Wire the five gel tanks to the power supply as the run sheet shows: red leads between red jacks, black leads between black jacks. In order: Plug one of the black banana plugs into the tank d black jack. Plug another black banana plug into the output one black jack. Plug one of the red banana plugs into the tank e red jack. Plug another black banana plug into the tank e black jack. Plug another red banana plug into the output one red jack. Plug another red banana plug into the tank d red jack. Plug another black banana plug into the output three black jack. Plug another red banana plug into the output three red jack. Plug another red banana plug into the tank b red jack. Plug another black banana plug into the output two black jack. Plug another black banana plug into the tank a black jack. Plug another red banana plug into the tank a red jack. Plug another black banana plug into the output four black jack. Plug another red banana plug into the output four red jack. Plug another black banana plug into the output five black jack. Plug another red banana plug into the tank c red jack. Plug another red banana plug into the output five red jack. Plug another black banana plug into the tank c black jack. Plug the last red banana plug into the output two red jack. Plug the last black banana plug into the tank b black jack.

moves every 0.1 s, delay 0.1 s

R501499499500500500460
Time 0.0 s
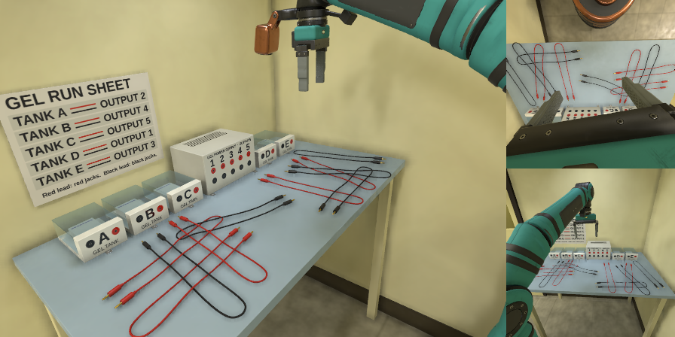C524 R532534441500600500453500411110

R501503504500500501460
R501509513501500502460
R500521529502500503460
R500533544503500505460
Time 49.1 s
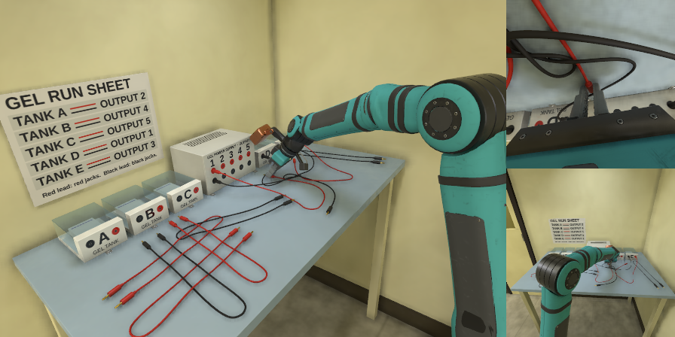C524 R505627519450581531446500416011

R501498499500500500495
R503496498499500498500
R506492496498500496500
R511486492495500491500
R515481489492500487500
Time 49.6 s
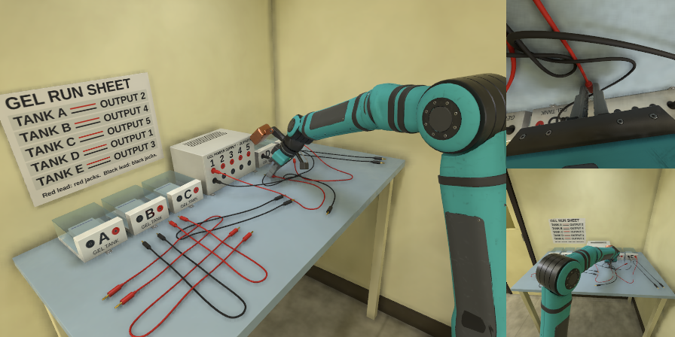C524 R506626518453583530446500416011

R520477487490500484500
R522476486489500483500
R522476486490500484500
R519477488492500487500
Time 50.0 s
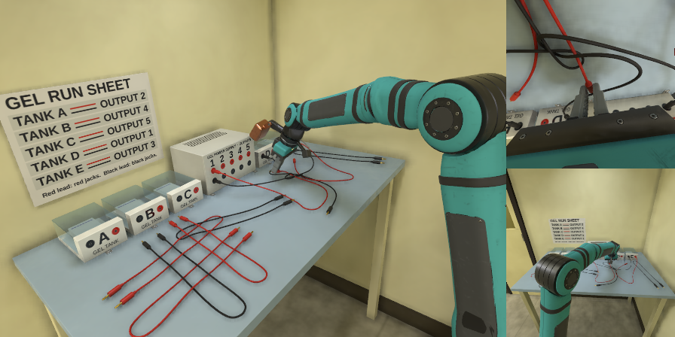C524 R513618514470593519447500415011

R512483492495500491500
hold
hold
R501498498
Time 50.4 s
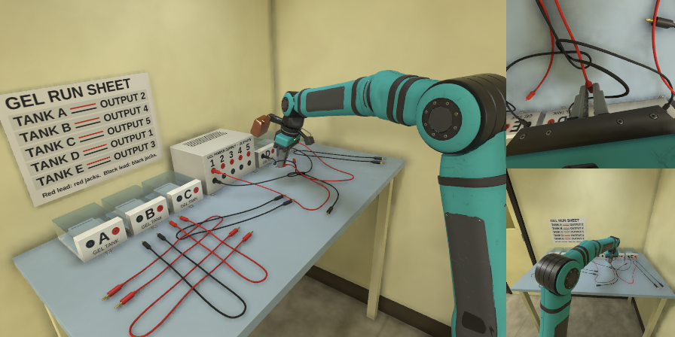C524 R516614512477596515447500415011

hold
hold
hold
R508495502
R516492507501500501500
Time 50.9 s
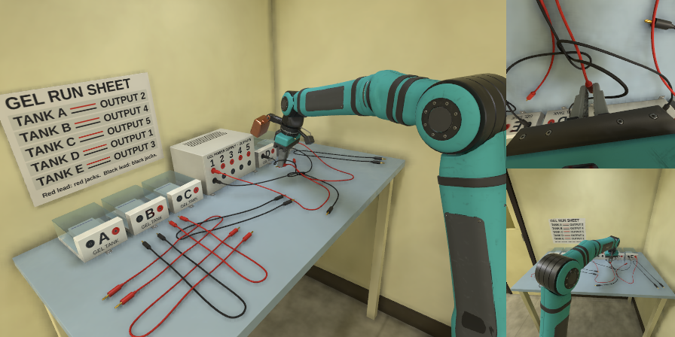C524 R517614512477596515447500415011

R522488521502501504500
R522485535504503506500
R515486549506504509500
R507488557507505510500
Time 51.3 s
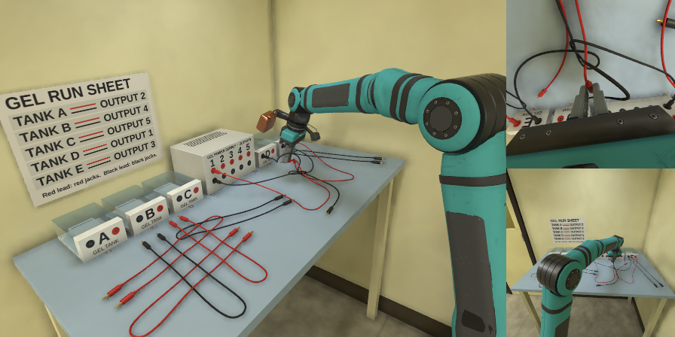C524 R524610522472594518445500417011

R499492561508505511500
R495495562509505511500
R493500556509505512500
R492504548509505511500
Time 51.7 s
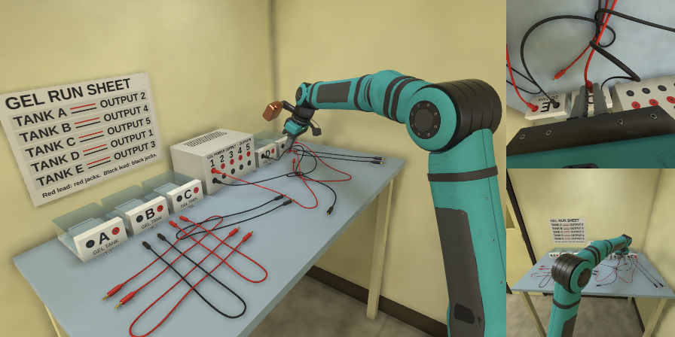C524 R523609542462588528440499420011

R492507533508505510500
R492508521507504507500
R495504509505503505500
R498501503
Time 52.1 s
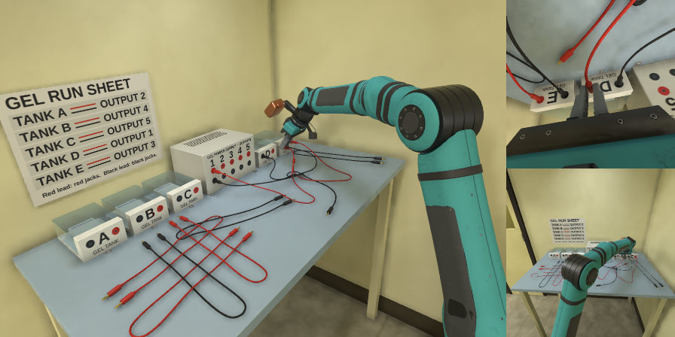C524 R520611552455582537436500423011

hold
R500499499
hold
hold
hold
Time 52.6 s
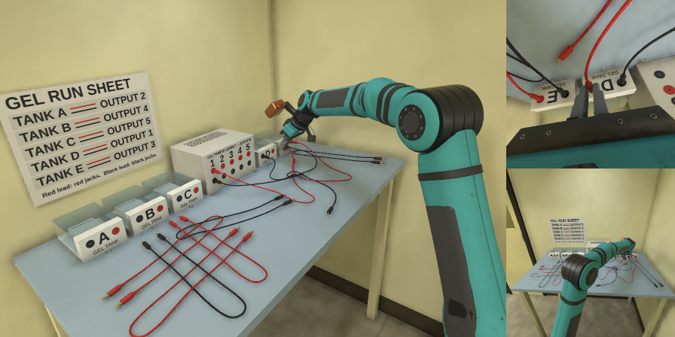C524 R520612552455581538436500423011

hold
R496507502
R492514504
R490516506500499500500
R491511506
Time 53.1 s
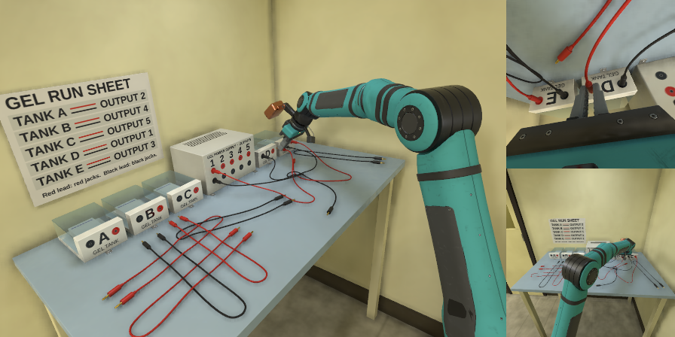C524 R519615553455581538436500423011

R492503506
R491500506
R490499507
R489499508
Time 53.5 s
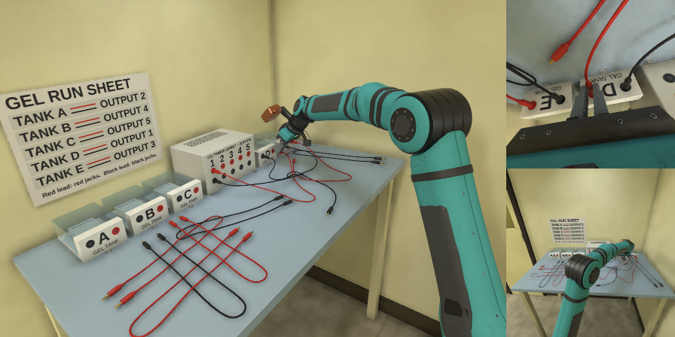C524 R516617555455581537436500423011

R489498507
R490498507
R492498505501500501500
hold
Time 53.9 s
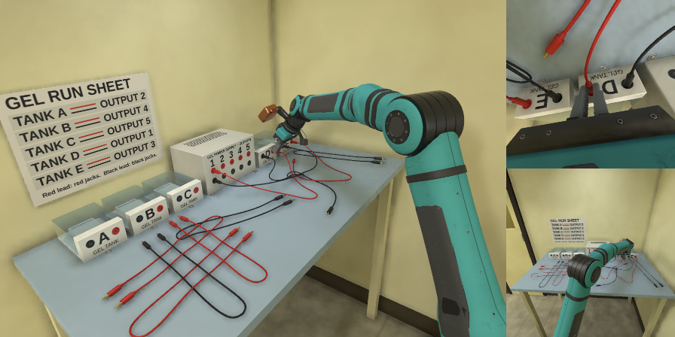C524 R513617558455582536436500423011

hold
R499498500
R501498498
hold
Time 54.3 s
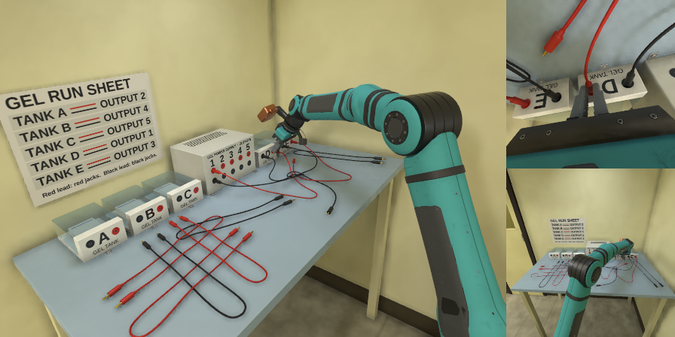C524 R513617558455581537436500423011

hold
hold
R500498498500500501514
hold
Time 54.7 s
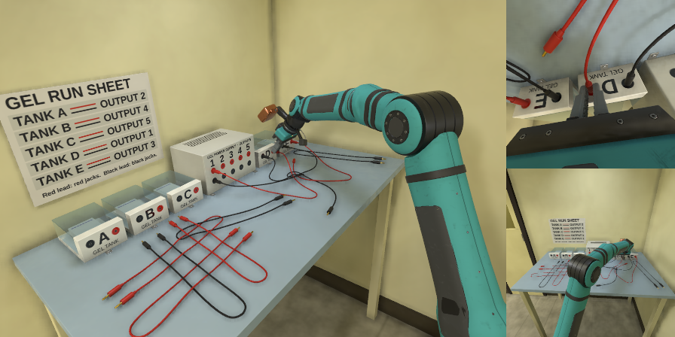C524 R513617558455581538436500423014

hold
hold
R502496498
R505487495500499500500
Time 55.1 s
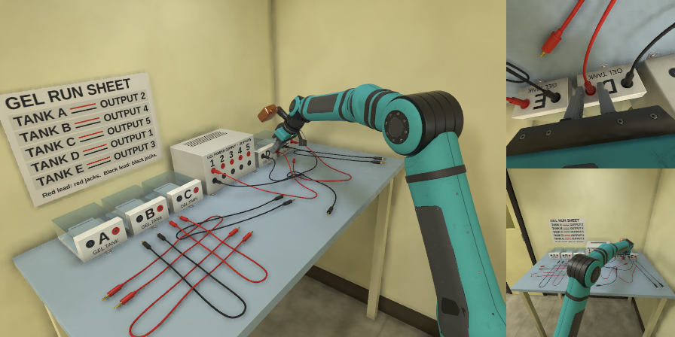C524 R513617557454581538436500423025

R509475490500498500500
R517460477500494499500
R525451461500487499500
R530454444500478499500
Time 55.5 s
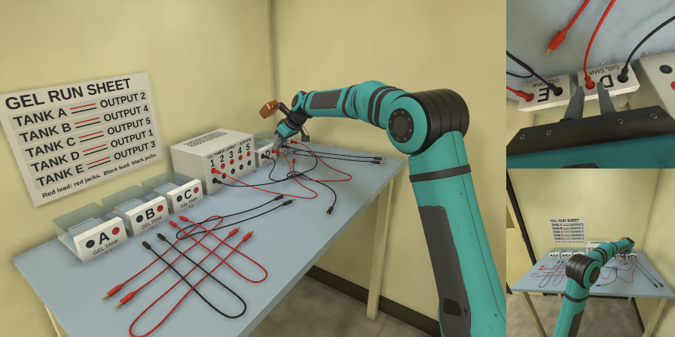C524 R517607551453581535441500419025

R532463432499471499500
R531476424499465499500
R530484420499462498500
R529490417499460498500
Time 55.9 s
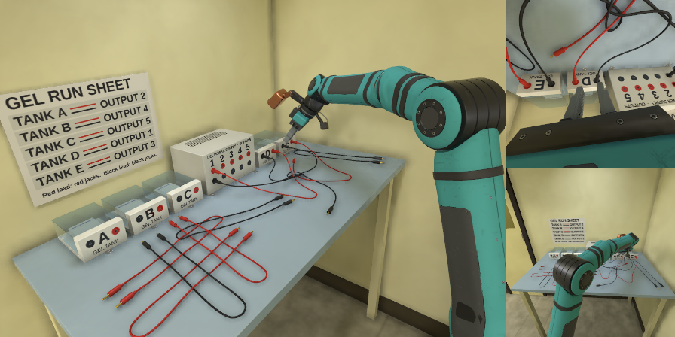C524 R528597528445582516473501404025

R529495416499459498500
R528500416499459498500
R528505416499459498500
R527509416499459498500
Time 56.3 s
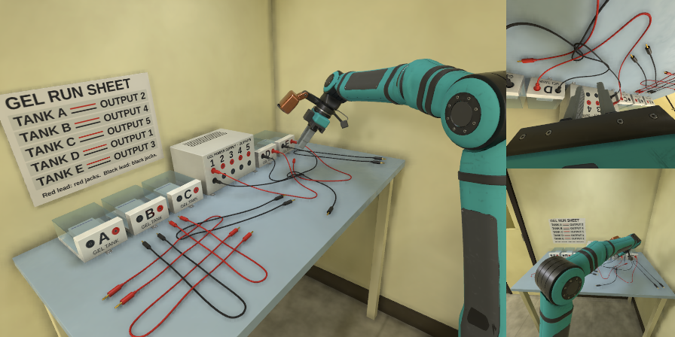C524 R535596504445583494513502401025

R526513416499458497500
R524518416499458497500
R523524418500459497500
R520533422500461498500
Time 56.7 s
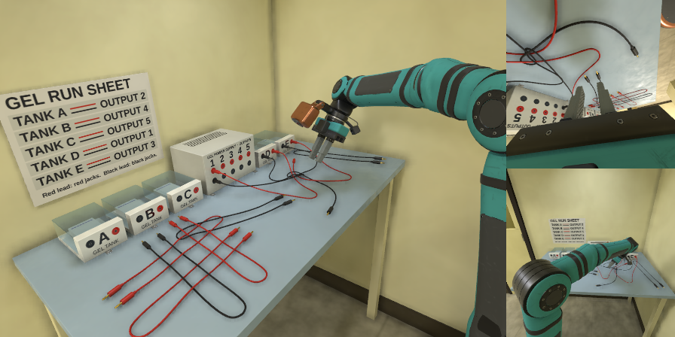C524 R544602474457585468561501421025

R518540429500465498500
R512540446500472498500
R506536465499479498500
R502531481499488499500
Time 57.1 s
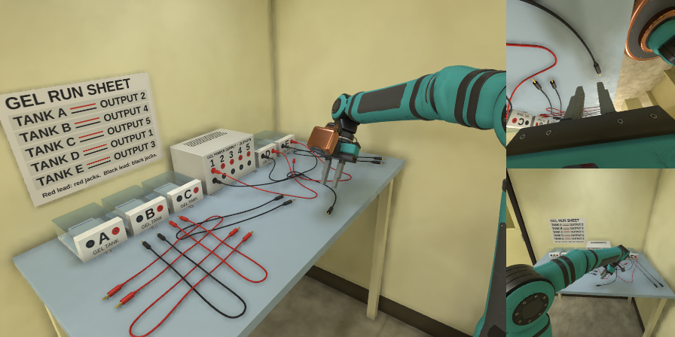C524 R548614456470586458583501444025

R499527490
R499524493
R498521494
R499516495
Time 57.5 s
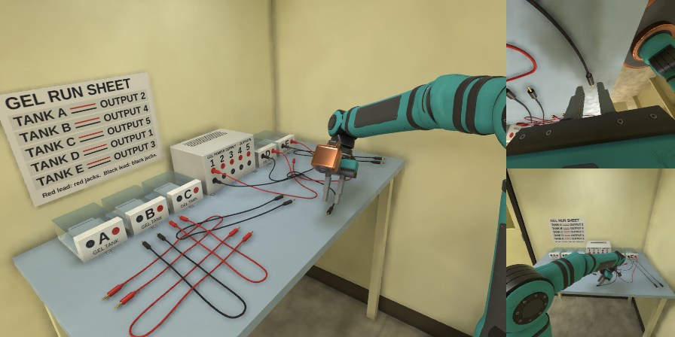C524 R548624452474585455587500451025

R499511497
hold
hold
hold
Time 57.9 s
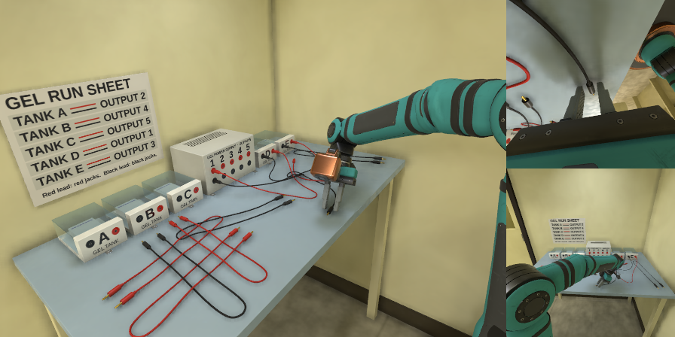C524 R548627451474585455587500451025

hold
R500499498500500500475
hold
hold
R501499499
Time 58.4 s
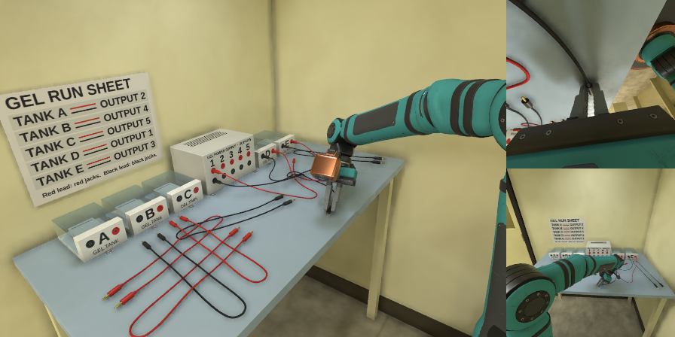C524 R548627451474585455587500451011

R499494500
R496484502501501500500
R487473510501506500500
R473463520500515500500
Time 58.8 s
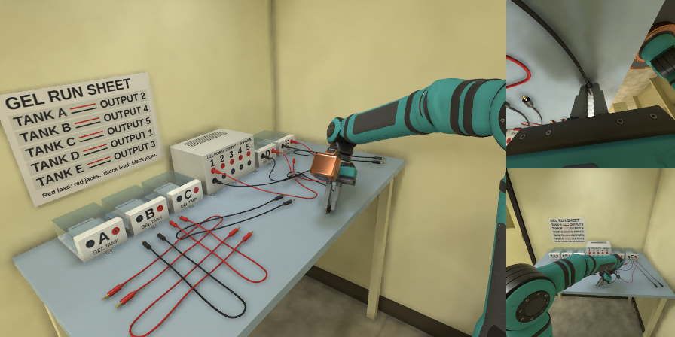C524 R546623452474586456586500449011

R460460531500525500500
R450462538500535501500
R446467541501542501500
R444472543501546501500
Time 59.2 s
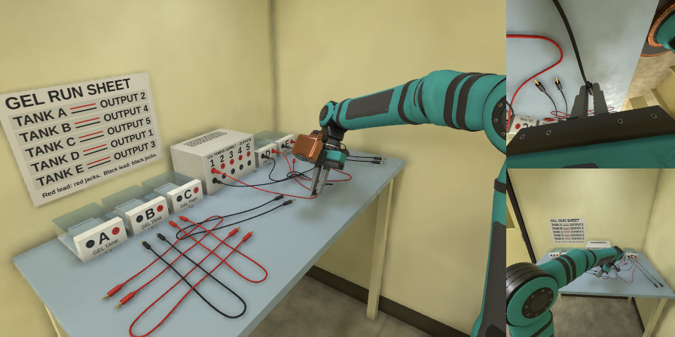C524 R534613462463586464569499427011

R442477544501548501500
R441481545501548502500
R440485546501549502500
R440488546502548502500
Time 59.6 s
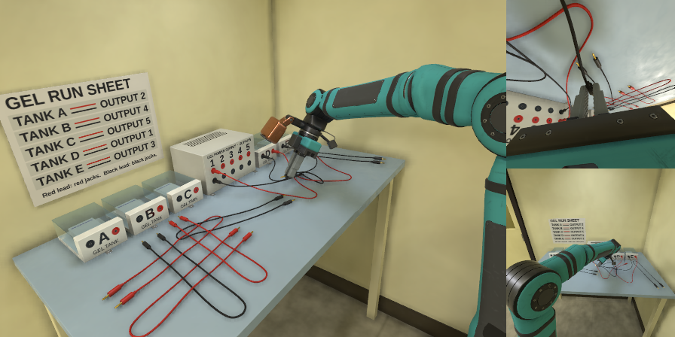C524 R512605480450586491515499401011

R439493546502548501500
R439498546502548501500
R443506543502545501500
R450515539502540501500
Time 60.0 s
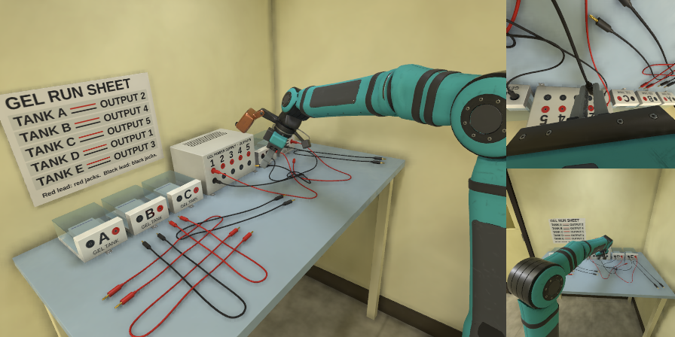C524 R493605495453586519461499408011

R461519530502530501500
R473519521502519501500
R484514511502510501500
R492508505
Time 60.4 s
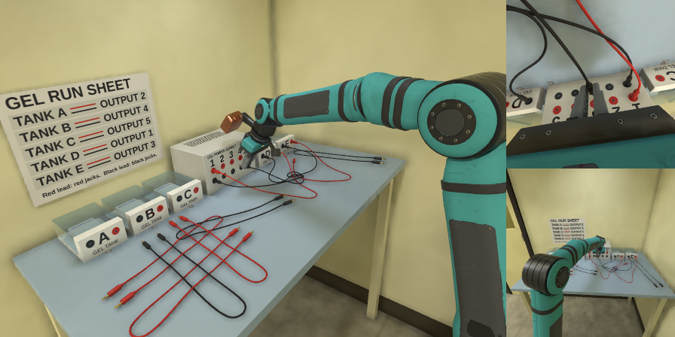C524 R483611504459586531439500421011

hold
R500500500500501500500
hold
hold
